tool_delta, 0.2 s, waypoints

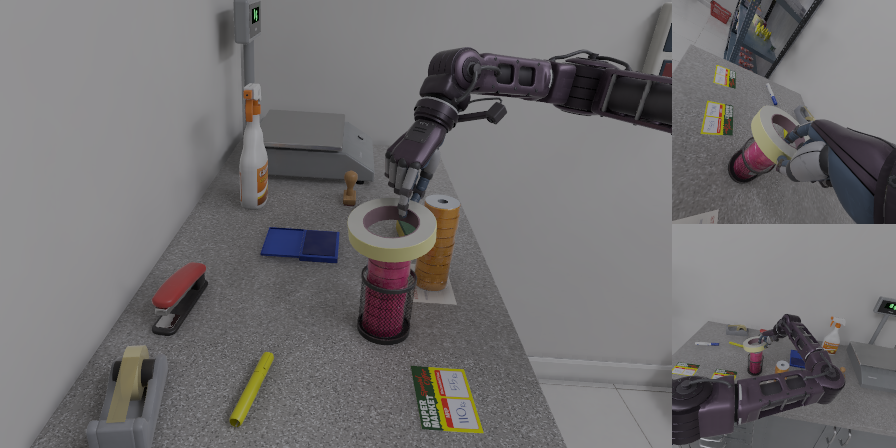R 133 305 701, 2 100 -1, -65 1 -76, 0, tips 15 48 99, 19 79 104, 5 37 62, -8 34 56, -18 33 50. Camera 499, 2 44 90, 100 -5 0

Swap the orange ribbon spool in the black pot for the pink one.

R498498515502502500501t501507496i499493501m501500500r500500500l500500500
